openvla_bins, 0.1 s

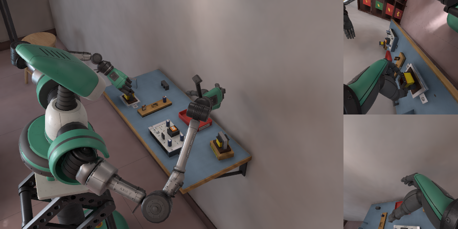R 118 -93 1456, -33 -25 91, 94 -22 28, 96, tips 15 -12 123, 21 106 124, 4 106 125, -13 107 122, -28 104 102. L -217 -111 1918, 47 44 76, -55 -53 64, 26, tips 14 -18 124, 14 -75 125, 6 -44 66, -10 -42 58, -22 -40 52. Base. Camera 1205, -1 -76 -64

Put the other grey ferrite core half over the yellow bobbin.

128 128 128 128 128 128 255 128 128 128 128 128 128 128 128 128 128 128 128 128 128 128 133 122 126 128 128 128 71 128 128 128 128 128 128 128 128 131 128 128 128 129 129 131 128 128 128
